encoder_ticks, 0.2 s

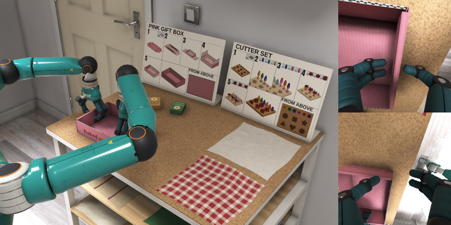R joints 119 62 -68 91 99 -99 -138, 558 -162 118, 1 1 -100, -96 -26 -1, 60, tips 0 -39 138, 12 38 139, -12 38 138. L joints 117 48 -77 68 -85 91 142, 633 137 36, -1 0 -100, -12 99 1, 32, tips 0 25 129, 12 -24 131, -12 -24 131. Torso joints 343. Base. Camera -197 -973 897, 65 55 -53, 64 -76 0
3398,2752,1280,3081,3172,920,474,60,0,-39,138,12,38,139,-12,38,138,3384,2595,1172,2817,1080,3080,3665,32,0,25,129,12,-24,131,-12,-24,131,343,0,0,2048

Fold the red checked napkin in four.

3398,2753,1280,3081,3172,920,474,60,0,-39,138,12,38,139,-12,37,139,3390,2596,1174,2816,1082,3086,3665,34,0,26,130,12,-24,131,-12,-24,131,343,0,0,2048
